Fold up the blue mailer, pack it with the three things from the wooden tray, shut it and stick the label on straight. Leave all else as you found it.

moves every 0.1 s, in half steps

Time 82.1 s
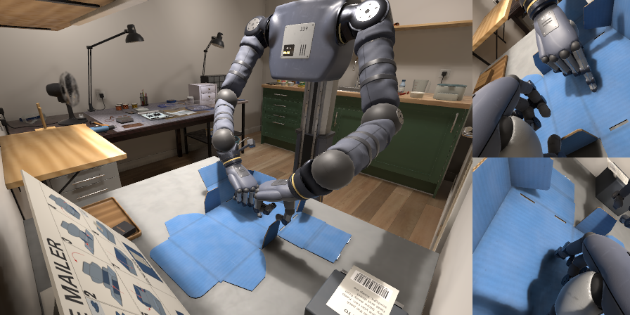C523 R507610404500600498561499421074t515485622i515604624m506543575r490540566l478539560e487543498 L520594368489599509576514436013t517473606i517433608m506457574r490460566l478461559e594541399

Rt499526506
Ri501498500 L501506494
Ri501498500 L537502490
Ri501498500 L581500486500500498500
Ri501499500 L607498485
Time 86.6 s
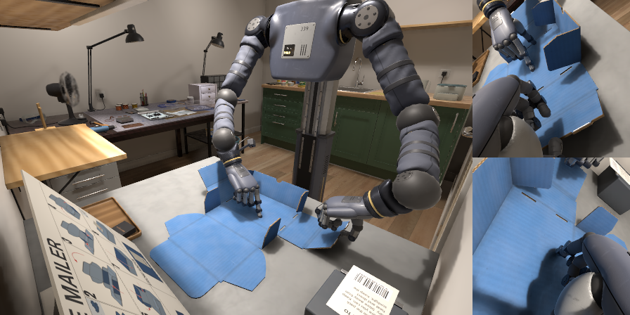C523 R507610405499600500561500421074t515486622i515607623m506543575r490540566l478539560e487543498 L558602367489599509576514436016t517476607i517433608m506457574r490460566l478461559e623542405

Rt500521505i501502499 L448444540t500495498
R497540506t500520505 L446442542504500502500t500495498
L442446546t500496499
L435456553
L430472558t500498500
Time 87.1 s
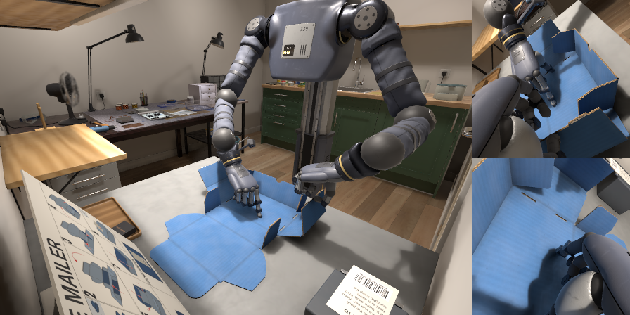C523 R507610405499600500561500421074t515487622i515608623m506543575r490540566l478539560e487543498 L544586380487599511575517436012t517472605i517433608m506457574r490460566l478461559e622544409

Ri501502499 L430486558
Rt500519505 L457494533
L492494499t500500501
L532492458t500501501
R499540506 L561490431
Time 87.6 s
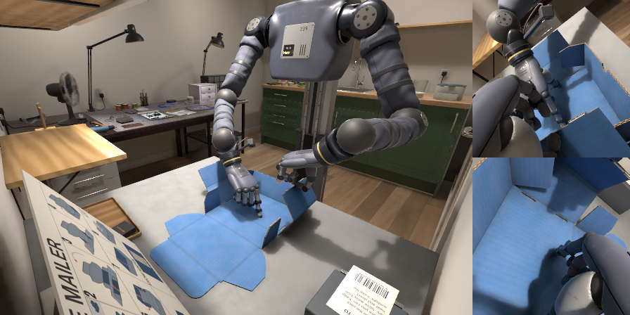C523 R507610405499600500561500421074t515487622i515608623m506543575r490540566l478539560e487543498 L538582386487599511575517436011t517471606i517433608m506457574r490460566l478461559e620545409

L576490420t500502501
L575492424
L547496449
Rt500519504 L516502476
hold
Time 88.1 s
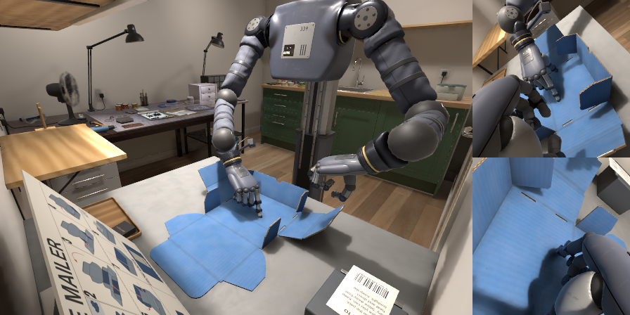C523 R507610404499600499561500421074t515486622i515607623m506543575r490540566l478539560e487543498 L553580372486598512575518436013t517473607i517433608m506457574r490460566l478461559e627540405

hold
hold
hold
R499518506t501520504 L454512485498504496500
R501496510 L411520475495508494500
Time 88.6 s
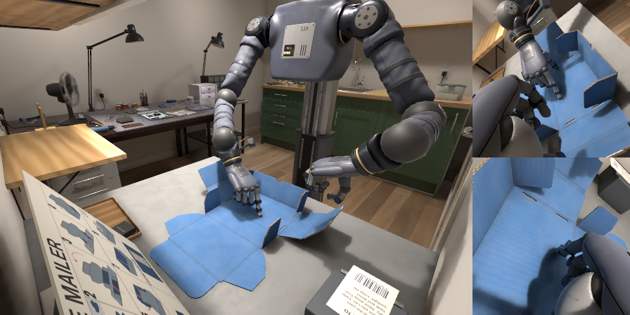C523 R507610405499600500561501421070t514491624i515608623m506543575r490540566l478539560e487543498 L547581370488599510574516435013t517473607i517433608m506457574r490460566l478461559e624540403

R521486528502500498500t502518504i501501499 L393522473495508494500
R537484550502500498500t501510502 L395518477493508493500
R540494554t500494500i499501500 L402516482491508495500
R526510541t500485497i499500500 L412516485493508495500
R510528521t500485497 L438528488496506496500
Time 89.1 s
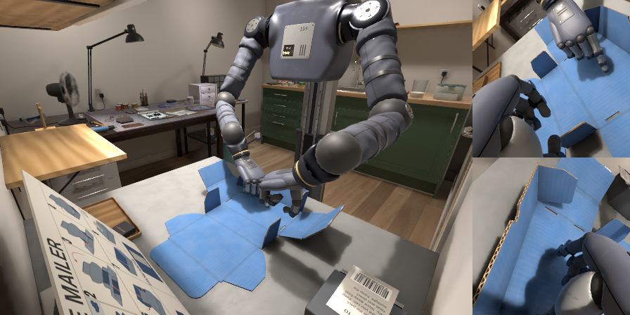C523 R514609416500600501561501421065t515495625i515606623m506543575r490540566l478539560e486547509 L521586364495600507569508429013t517473607i517433608m506457574r490460566l478461559e596537395

R501534506502498500500 L465536492
R498528502t500494498 L485542495498500500500
L498544498
Rt499496499i501501500 L498546498
Rt499496499 L498546496
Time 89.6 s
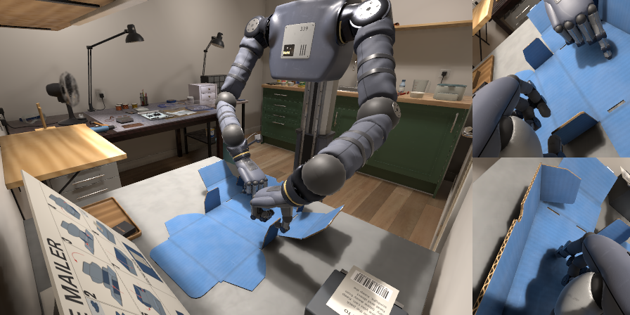C523 R515610415500600500561500421070t516489623i514605624m506543575r490540566l478539560e486547509 L519597364495600506569508428013t517473607i517433608m506457574r490460566l478461559e588536395

L498544496
L500540498
Rt498496498 L500526498
Rt498495498
Ri502502499
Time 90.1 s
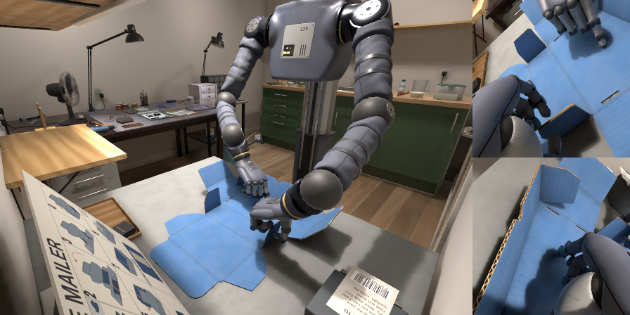C523 R515610415500600500561500421071t516489623i515605624m506543575r490540566l478539560e486547509 L519604364495600506569507428013t517473607i517433608m506457574r490460566l478461559e585536396

L498502498
hold
Ri502503499
Ri502504499 L498502500
Rt499497499 L498500502
Rt498498499
Ri501503499
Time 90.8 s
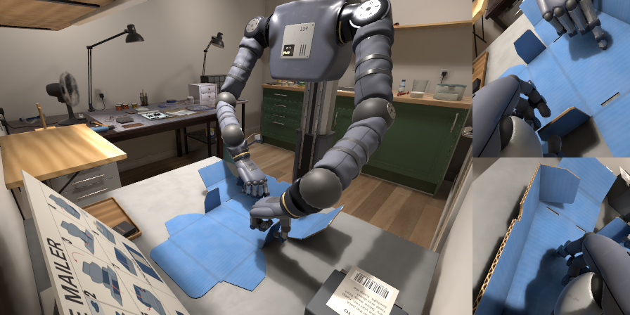C523 R515610415500600500561500421071t515488623i515605624m506543575r490540566l478539560e486548509 L519603364495600506569507428013t517473607i517433608m506457574r490460566l478461559e586537396

Rt498498499
Rt498498499
Rt498499499 Lt500494499i500505500
Rt499500499
Rt497502500 Li501505500
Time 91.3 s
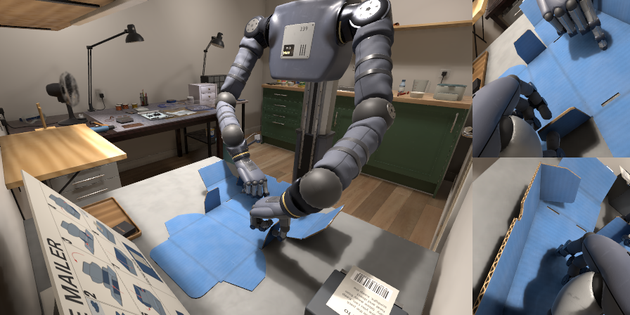C523 R514610415500600500561500421071t516489622i515607623m506543575r490540566l478539560e486548509 L519603364495600506569507428006t517468606i518437608m506457574r490460566l478461559e586537396

Rt497503501 Li501505500
R496524504504500502500t498504501 Li500505500
Rt497503501 Lt500499500i500505500
Rt498503501 Lt500498500i500505500
Ri501500500 Lt501497500i501505500
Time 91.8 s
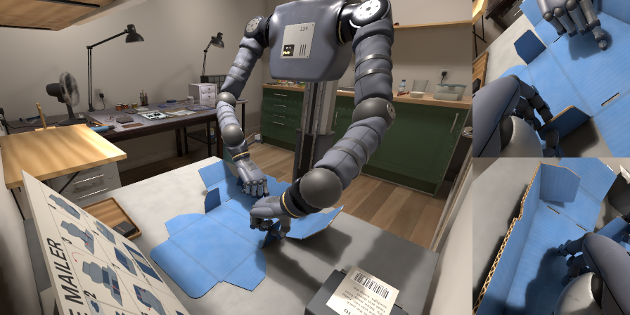C523 R514610416500600501561500421070t515490623i515607623m506543575r490540566l478539560e486548509 L519603364495600506569507428000t517466606i519444608m506457574r490460566l478461559e586537396

Rt499502500 Lt501497500i501505499
Lt500501500i500501499
Ri501499500 Lt501496497i501504497m500500498r500500499l501499499
Ri501498501 Lt501488493i502510493m500500497r500500497l501499498
Lt502481488i503516488m500500497l501499497
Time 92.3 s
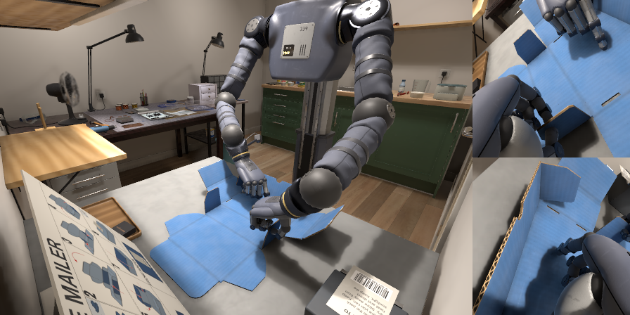C523 R514610416500600501561500421070t515490623i516608623m506543575r490540566l478539560e486548509 L519603364495600506569507428000t518463605i520449606m506456572r490460564l479460558e586537396

Ri501497501 Lt502482489i503515489m500500497r500500497
Ri501497501 Lt502480488i503517488m500500497r500500497l500500498
Lm500500497r500500497l500500498
Ri500496501 Lm500500497r500500497l500499498
Lt503480487m500500497r500499497l501499498
